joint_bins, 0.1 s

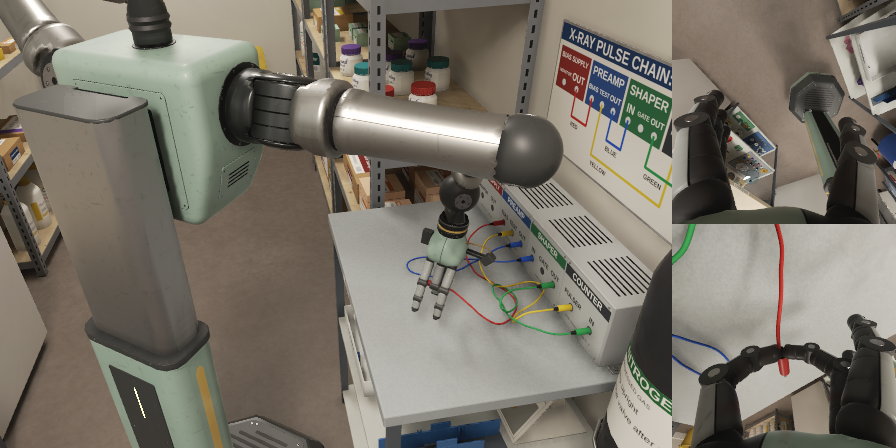R joints 70 90 -100 122 -65 -9 -60, 294 -429 70, -6 8 -99, -100 2 7, 1, tips 0 -12 129, 23 77 145, 0 6 131, -23 79 145. L joints -12 123 19 133 -69 26 -123, 372 357 327, 0 0 -100, 0 -100 0, 126, tips 0 76 145, 23 -74 147, 0 -74 147, -23 -74 147. Torso joints 803. Camera -592 -688 819, 73 42 -54, 47 -88 -4

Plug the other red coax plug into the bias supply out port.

128 120 132 121 128 129 161 0 128 128 128 128 128 128 128 128 128 128 128 128 128 128 128 128 128 128 128 255 128 128 128 128 128 128 128 128 128 128 128 128 128
